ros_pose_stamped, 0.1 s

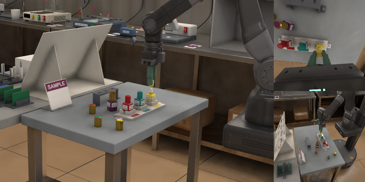R 483 89 901, 0 0 -100, 15 -99 0, 19. Base. Camera -338 1556 1330, 50 -82 -27, -85 -52 4
pose: {position: {x: 0.4827, y: 0.0886, z: 0.9008}, orientation: {x: 0.997, y: 0.076, z: -0.001, w: 0.001}}
gripper: {position: 0.0194}
base: {forward: 0.0000, left: 0.0000, turn_left: 0.000}

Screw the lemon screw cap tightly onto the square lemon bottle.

pose: {position: {x: 0.4825, y: 0.0883, z: 0.8953}, orientation: {x: 0.997, y: 0.075, z: -0.001, w: 0.001}}
gripper: {position: 0.0139}
